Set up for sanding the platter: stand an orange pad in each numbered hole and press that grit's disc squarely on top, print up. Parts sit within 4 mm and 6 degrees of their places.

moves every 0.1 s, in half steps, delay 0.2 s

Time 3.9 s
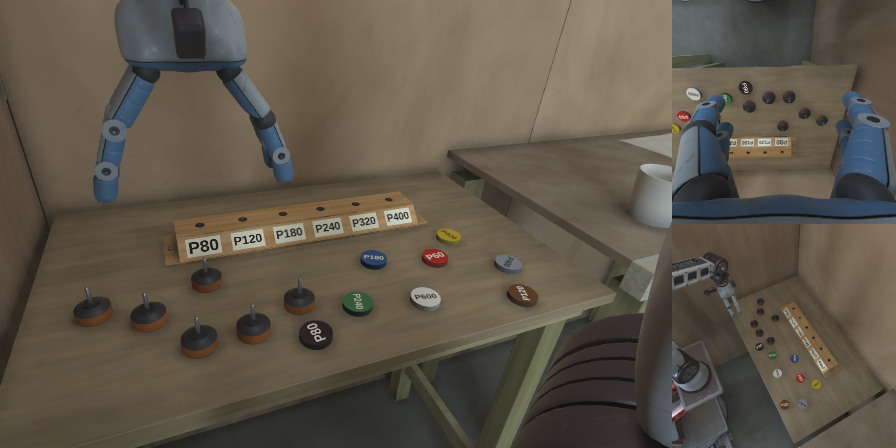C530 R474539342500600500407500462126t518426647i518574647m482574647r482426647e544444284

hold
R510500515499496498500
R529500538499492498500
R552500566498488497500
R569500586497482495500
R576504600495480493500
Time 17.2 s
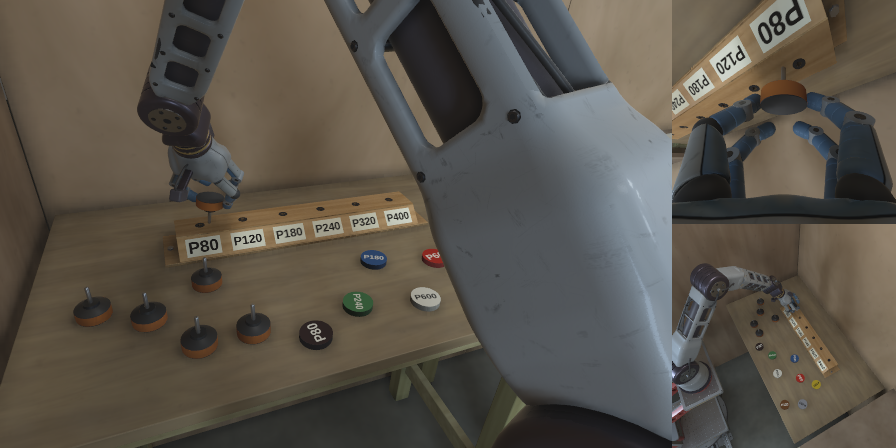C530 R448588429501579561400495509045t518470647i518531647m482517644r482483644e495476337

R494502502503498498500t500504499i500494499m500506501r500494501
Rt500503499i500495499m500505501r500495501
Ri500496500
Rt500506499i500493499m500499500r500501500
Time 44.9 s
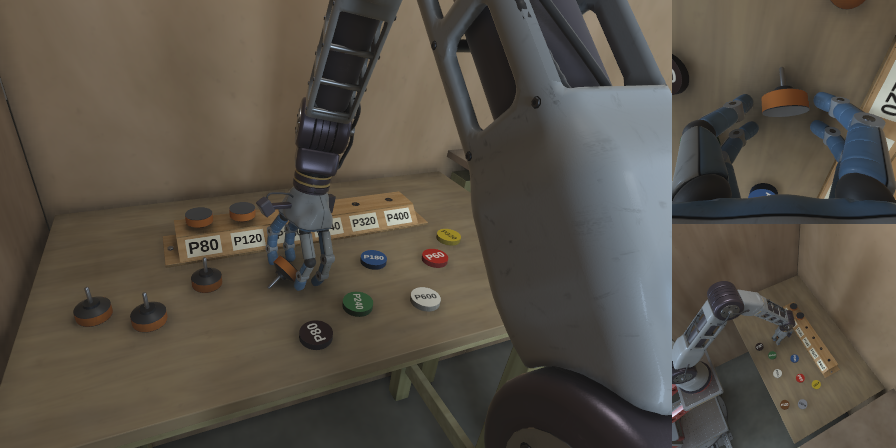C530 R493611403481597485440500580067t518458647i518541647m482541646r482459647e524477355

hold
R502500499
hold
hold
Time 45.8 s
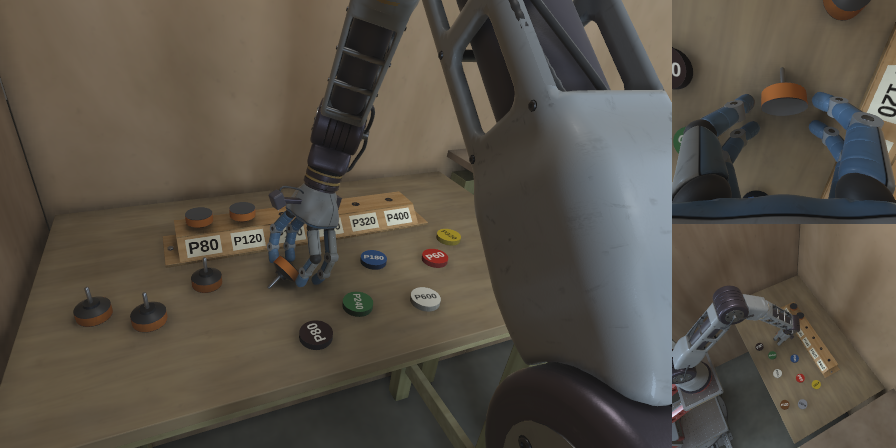C530 R493610404477595480433500574058t518463647i518537647m482536647r482464647e525478357

Rt500501500i500499500m500499500r500501500
Rt500507498i500489497m500489498r500511498
R500498500t500514496i500479494m500480494r500520494
R500480500t500519494i500473491m500475492r500525492
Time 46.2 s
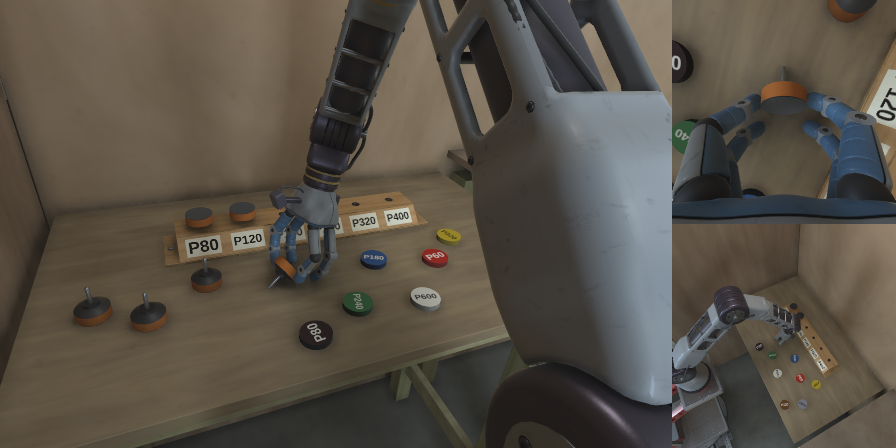C530 R493610404477595479432500574046t518469647i518532647m482529646r482470646e525479357

R501456504502498499500t500516495i500477493m500486495r500515495
R496428522515492494500t500515497i500479495m500496500r500504500
R490416541531486488500t500511498i500484497m500507504r500493504
R484428560543480484500t500509498i500488498m500510504r500489504
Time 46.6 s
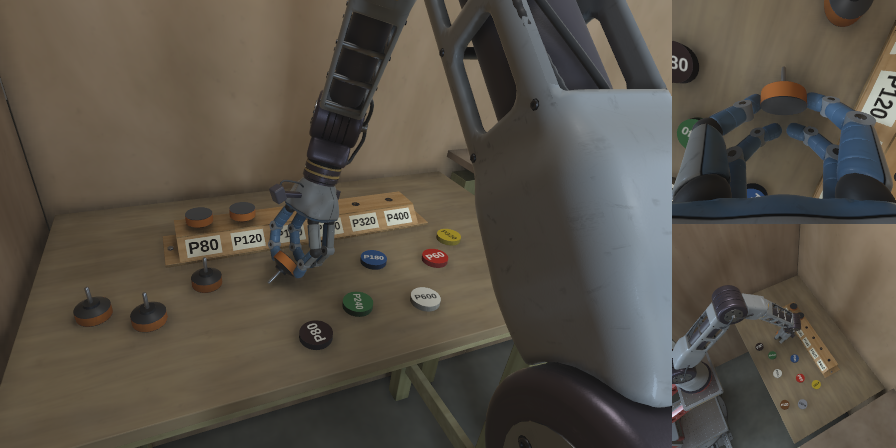C530 R493603406479596482431498572044t518471646i518530646m482509640r482492640e525474352

R484454570548478478500t500507499i500490499m500511504r500489504
R482476574550476474500t500505499i500492499m500509502r500491502
R481486570549476472500i500493499m500507502r500493502
R481494567545478473500t500504499i500494499m500505501r500495501
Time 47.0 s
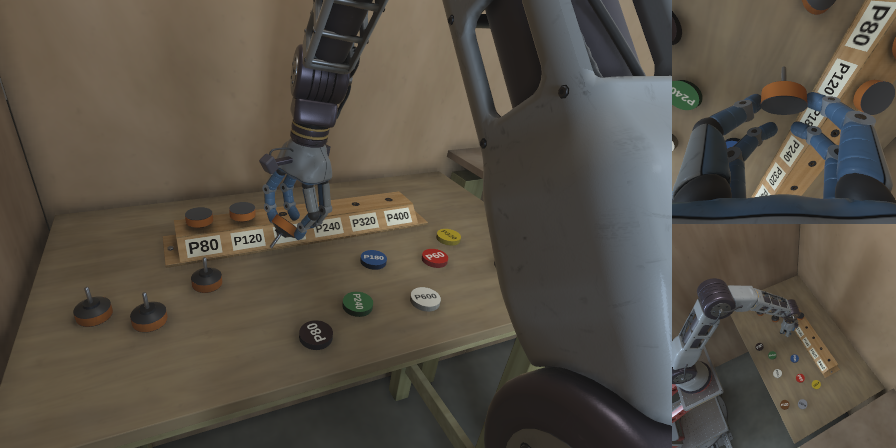C530 R490592418491599508421488561045t518470647i518531647m482519645r482481645e521469344

R482496562542480473500i500495499m500504501r500496501
R485496558539482472500t500503499
R484498553536484472500t500505499i500493499m500500499r500500499
R484498550535486473500t500506499i500490498m500497499r500503499
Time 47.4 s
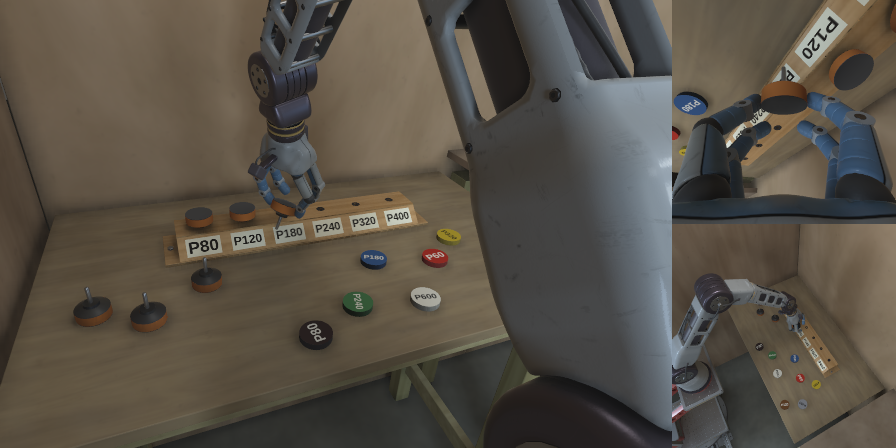C530 R487590432506593537411488544046t518470647i518532647m482525646r482475646e515471344

R483498549530486474500t500508499i500488498m500495499r500505499
R488498538524490478500i500487497m500495499r500505499
R492500527518494484500i500488497m500497499
R498500514t500506498i500491498m500501500r500499500
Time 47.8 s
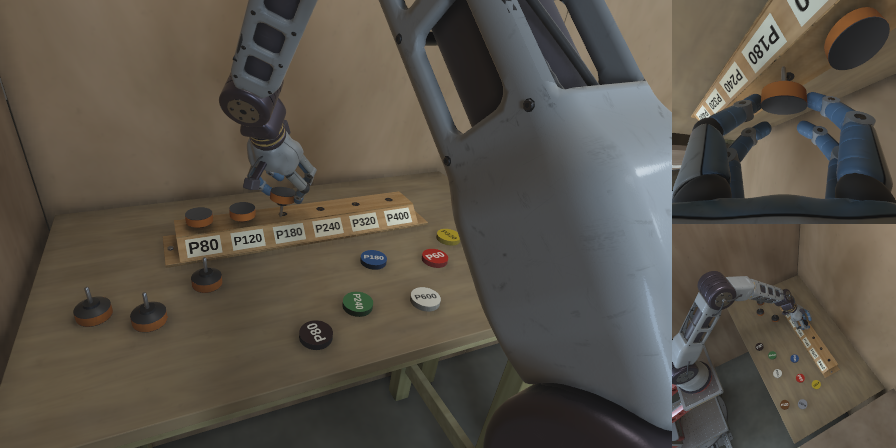C530 R484589443517581557405497532045t518470647i518531647m482522645r482478645e509475346

R497500507505498497500t500505499i500493499m500504501r500497501
Ri500494499m500505501r500495501
R500502500t500504499i500495499m500504501
hold
